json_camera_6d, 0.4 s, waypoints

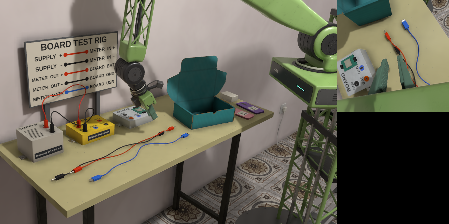R -60 21 1490, 34 71 62, 51 41 -75, 23. Base. Camera 1502, 8 -91 -40
{"arm": {"position": [-0.060, 0.021, 1.490], "rotation": [0.790, -0.571, 0.223, 0.512, 0.414, -0.753], "gripper": 0.023}, "base": [0.000, 0.000, 0.000]}

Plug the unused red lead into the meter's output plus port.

{"arm": {"position": [-0.018, 0.028, 1.527], "rotation": [0.546, -0.824, 0.150, 0.704, 0.355, -0.615], "gripper": 0.023}, "base": [0.000, 0.000, 0.000]}
